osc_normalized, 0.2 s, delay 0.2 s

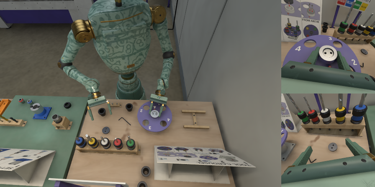R 402 -304 126, 83 -4 -55, -6 -100 -2, 110. L 523 19 124, 69 -60 -41, -65 -76 0, 54. Base. Camera 921 -215 971, -56 20 -81, 38 93 -3

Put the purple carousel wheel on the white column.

[0.000, 0.000, 0.000, 0.000, 0.000, 0.000, -1.00, 0.000, 0.000, 0.000, 0.000, 0.000, 0.000, 0.18, 0.000, 0.000, 0.000]
